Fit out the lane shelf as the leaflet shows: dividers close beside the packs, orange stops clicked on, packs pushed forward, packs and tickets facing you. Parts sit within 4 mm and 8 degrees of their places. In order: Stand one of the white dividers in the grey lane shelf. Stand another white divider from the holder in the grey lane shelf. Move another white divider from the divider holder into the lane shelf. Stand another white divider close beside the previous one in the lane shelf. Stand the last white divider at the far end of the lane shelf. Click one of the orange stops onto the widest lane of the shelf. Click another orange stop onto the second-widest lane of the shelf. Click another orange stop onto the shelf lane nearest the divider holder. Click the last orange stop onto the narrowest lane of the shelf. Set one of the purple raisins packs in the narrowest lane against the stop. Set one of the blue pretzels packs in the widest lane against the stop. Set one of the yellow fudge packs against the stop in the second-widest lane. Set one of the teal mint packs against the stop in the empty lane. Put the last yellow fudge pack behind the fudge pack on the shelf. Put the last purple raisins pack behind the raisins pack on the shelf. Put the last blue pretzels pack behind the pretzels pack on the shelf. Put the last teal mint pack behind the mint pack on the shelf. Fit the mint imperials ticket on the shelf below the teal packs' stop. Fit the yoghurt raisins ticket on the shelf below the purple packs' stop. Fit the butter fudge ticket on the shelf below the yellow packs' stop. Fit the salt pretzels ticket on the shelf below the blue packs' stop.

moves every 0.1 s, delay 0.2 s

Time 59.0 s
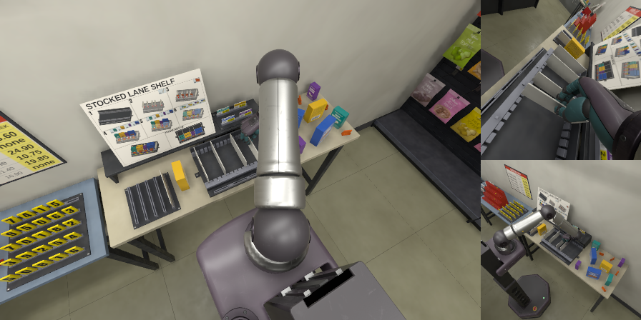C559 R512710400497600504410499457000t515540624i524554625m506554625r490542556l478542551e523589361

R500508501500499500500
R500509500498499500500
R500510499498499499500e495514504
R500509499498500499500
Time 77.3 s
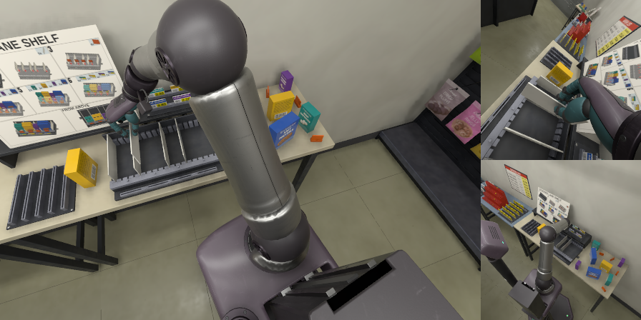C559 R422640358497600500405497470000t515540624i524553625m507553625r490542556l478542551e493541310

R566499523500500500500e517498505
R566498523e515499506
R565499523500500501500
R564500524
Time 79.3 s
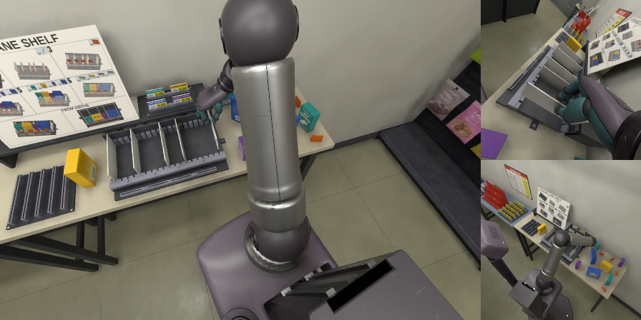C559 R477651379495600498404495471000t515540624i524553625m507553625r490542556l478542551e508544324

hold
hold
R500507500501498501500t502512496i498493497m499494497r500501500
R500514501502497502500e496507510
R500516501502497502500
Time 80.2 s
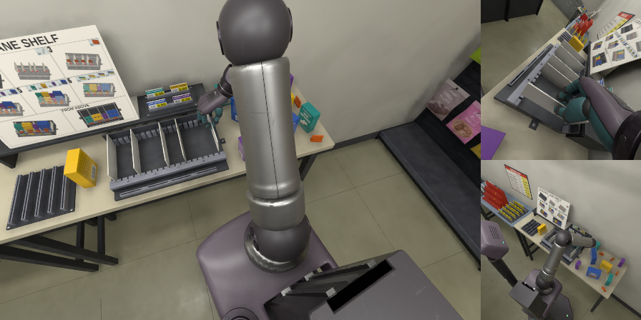C559 R476657379494600500405494468000t515540624i524553625m507553625r490543556l478542551e507546327

R500510502
R501509502500499500500
R501508501
R501509500499499500500
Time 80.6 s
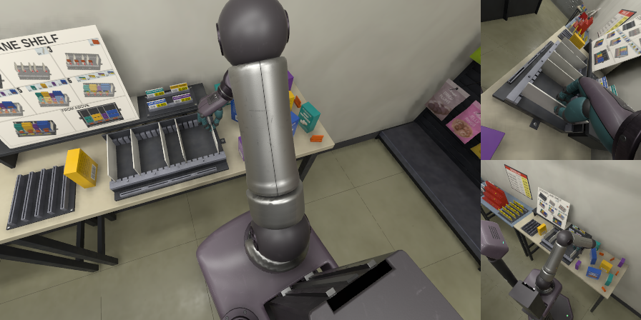C559 R476660380494600500405494469000t515540624i524553625m507553625r490543556l478542551e506548330

R501510500498500499500
R501509500
R501506499499500500500
hold
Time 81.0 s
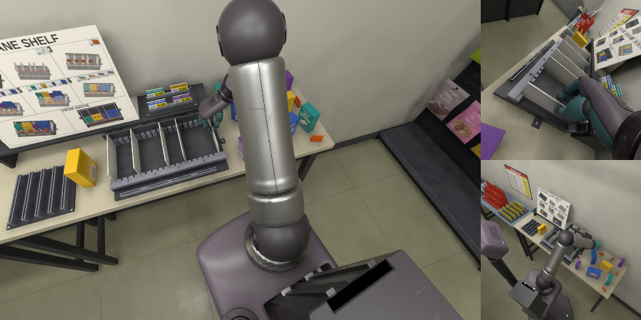C559 R476664380494600498405494468000t516540624i524553625m507553625r490543556l478542551e506550332

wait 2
Rt501507498i499497499m500497499
Rt501500500i500500501m500499500
R500500499t500498500i500502500m500502500
R500499499t500496500i500504500m500504500
Rt500494500i500507500m500507500r500499502l500499501
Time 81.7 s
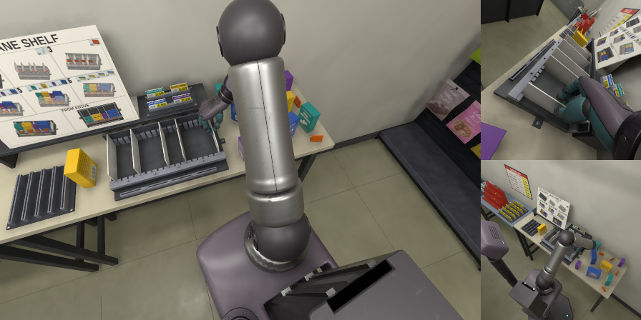C559 R476665380494600498405494468000t516539624i524554626m507554625r490543556l478542551e506551333

Ri500506500m500506500r500498504l500500503
R501499499t500497500r500499503l500499504
Rr500499506l501498506
hold
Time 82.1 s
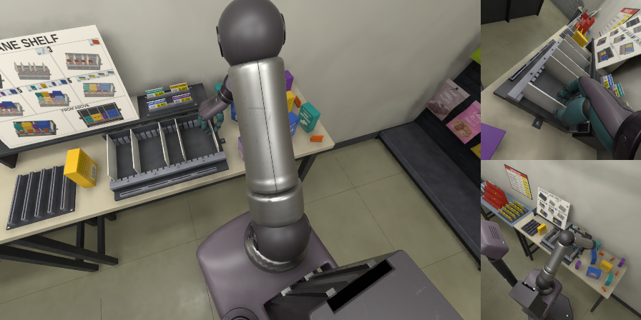C559 R476665380494600498405494468013t515533624i524560626m507560625r490541559l478541553e506551333

R501498500t500498500i500502500m500502500r500499505l500499502
R501489500l500500502
R502477501
R507462507501501500500r500500501
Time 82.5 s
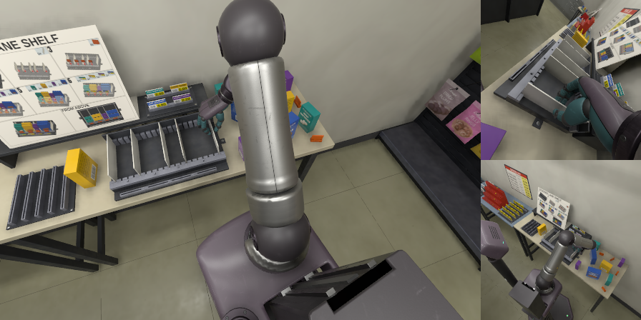C559 R476664380494600498405494468015t515532624i524562625m507562625r490540564l478539558e506551333

R515454515502503500500
R527458528503505500500e509492491
R536468539504507500500e510500502
R542482547505508500500e511509514
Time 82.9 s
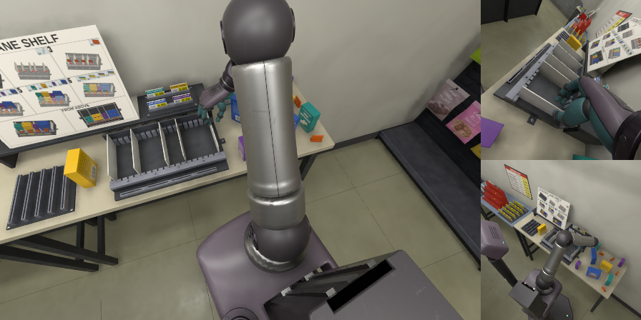C559 R479652384494600499405494470017t515531624i524563625m507563625r490540566l479540559e508547329

R545492551506509500500e514514521
R547497552507510500500e516517524
R547499552507510500500e517520526
R547499552507509500500e518522526
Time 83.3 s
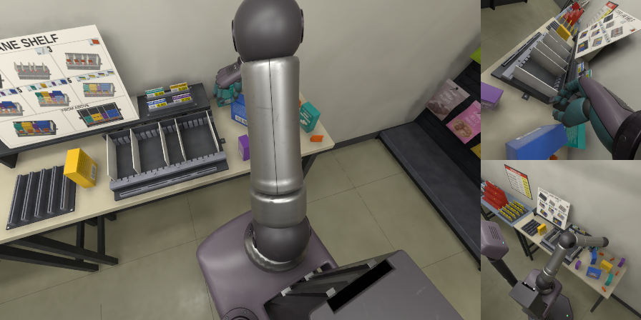C559 R493646400494600506402496479017t515531624i524563625m507563625r490540566l479540559e511549331

R546500552507509499500
R546499552507509499500
R546500552507509499500
R546502552507509499500
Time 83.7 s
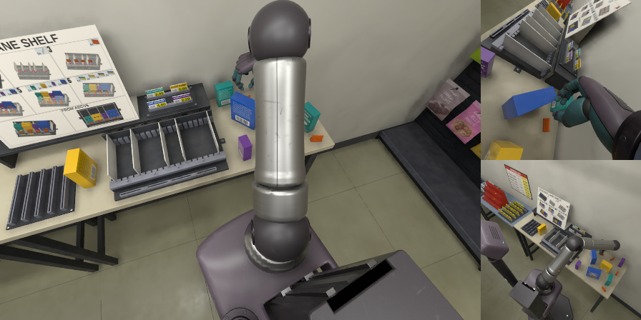C559 R509645419496599514401497490017t515531624i524563625m507563625r490540566l479540559e518556340

R544507551507509499500
R540521545507509498500
R533536537506507499500e518543525
R522549525504505499500
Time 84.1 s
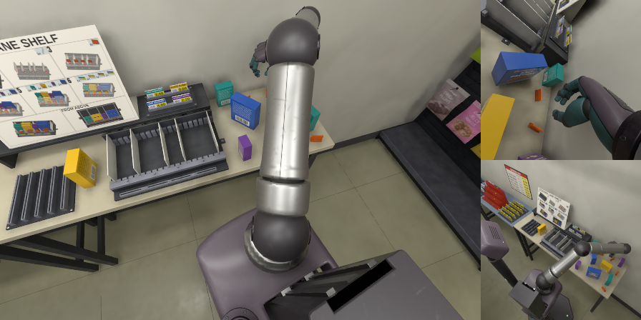C559 R525647437499598521400499500017t515531624i524563625m507563625r490540566l479540559e526567349

R511553514
R504547505
R501535500
R500519498
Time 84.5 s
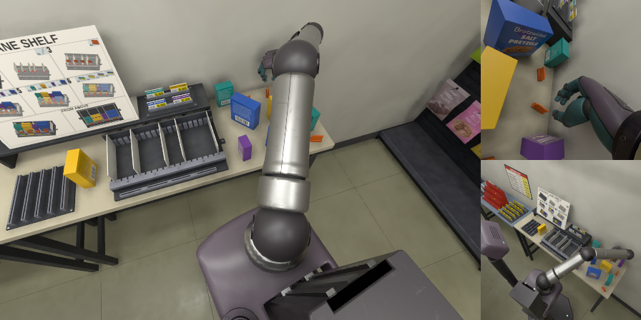C559 R532663446501597525400499506017t515531624i524563625m507563625r490540566l479540559e531581357

R499508498
hold
hold
hold
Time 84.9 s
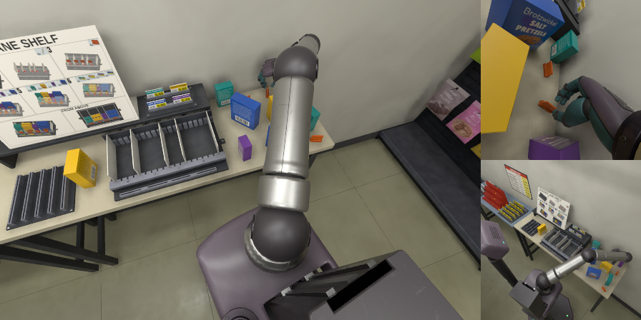C559 R533670446501597526400500506017t515531624i524563625m507563625r490540566l479540559e532586359

hold
hold
hold
R499499498
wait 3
R500506499
R500514499
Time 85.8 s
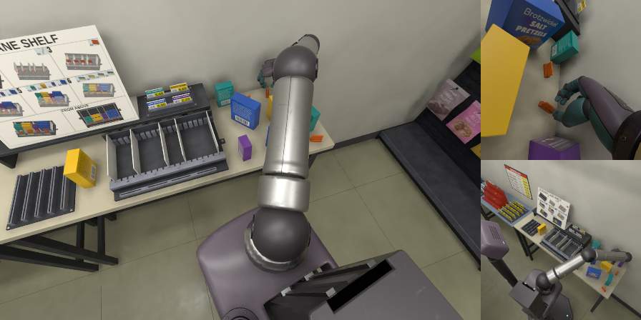C559 R532670446501597526400500506017t515531624i524563625m507563625r490540566l479540559e532585359

R500520499
R500519499t500505500i500495500m500495500
R500513499501501499500
R500507499i500495500
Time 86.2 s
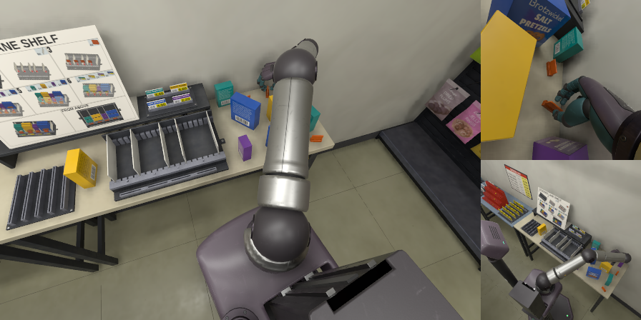C559 R532675446501597526400500506017t515531624i524563625m507563625r490540566l479540559e533588359

Rt500505500i500494500m500495500
Ri500495500m500495500
Rt499504500i500494500m500495500
Rt499500500i500495500m500495500
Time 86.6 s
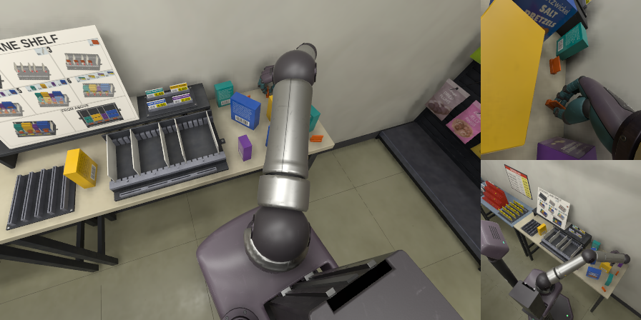C559 R532678446502596526400500507004t516537624i524556626m507556625r490540566l479540559e533589360

Rt500505498i499497499m499499499
Rt501511496i499496498m499497498r500500497l500500498
Rt502516494i498496497m499496497
Rt502515495i499498498l501500497
